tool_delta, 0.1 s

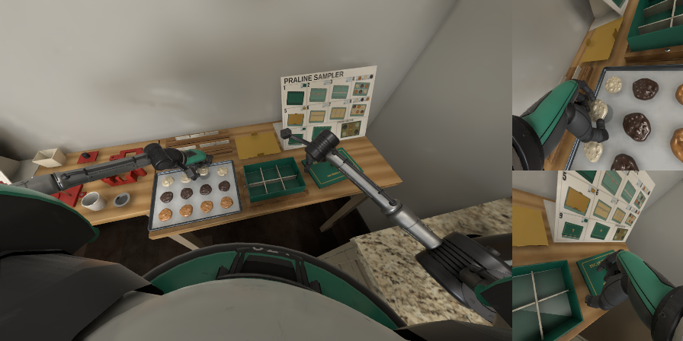R 199 501 374, 0 100 0, 54 0 84, 37, tips 15 11 124, 15 82 125, 6 43 74, -10 40 66, -22 39 60. L -214 578 386, 0 100 -1, -53 -1 -85, 25, tips 16 -19 106, 17 -75 108, 6 -44 67, -10 -41 59, -21 -40 53. Base. Head 8 56. Camera 609, 0 83 56, 100 0 0

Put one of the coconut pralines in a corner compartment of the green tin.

R501500500500500501501i500500500m500500500r500501500l500500500 L504498496500500501485t500497499i501504499m500500500r500500500l500500500 B500500500
